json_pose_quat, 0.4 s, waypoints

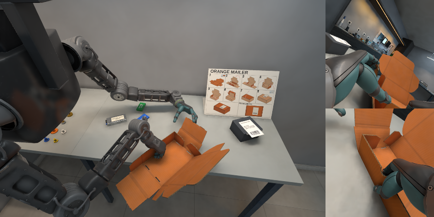R 405 65 866, -20 10 -97, 97 -13 -21, 0, tips 21 39 122, 21 54 123, 5 47 120, -12 48 119. L 542 211 967, -19 -96 -20, -94 24 -25, 91, tips 15 4 125, 22 -106 124, 4 -98 125, -12 -99 121. Base. Camera 505 -424 1607, -9 75 -66, 99 10 -2
{"right": {"position": [0.405, 0.065, 0.866], "rotation": [0.104, -0.751, -0.651, 0.044], "gripper": 0.000, "thumb": [0.021, 0.039, 0.122], "index": [0.021, 0.054, 0.123], "middle": [0.005, 0.047, 0.120], "ring": [-0.012, 0.048, 0.119]}, "left": {"position": [0.542, 0.211, 0.967], "rotation": [0.432, 0.411, -0.658, 0.460], "gripper": 0.091, "thumb": [0.015, 0.004, 0.125], "index": [0.022, -0.106, 0.124], "middle": [0.004, -0.098, 0.125], "ring": [-0.012, -0.099, 0.121]}, "base": [0.000, 0.000, 0.000]}

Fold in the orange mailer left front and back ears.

{"right": {"position": [0.394, 0.065, 0.852], "rotation": [0.113, -0.745, -0.655, 0.059], "thumb": [0.020, 0.071, 0.104], "index": [0.020, 0.037, 0.115]}, "left": {"position": [0.533, 0.176, 0.958], "rotation": [0.432, 0.410, -0.658, 0.460], "gripper": 0.086, "index": [0.021, -0.095, 0.126], "ring": [-0.012, -0.098, 0.121]}}
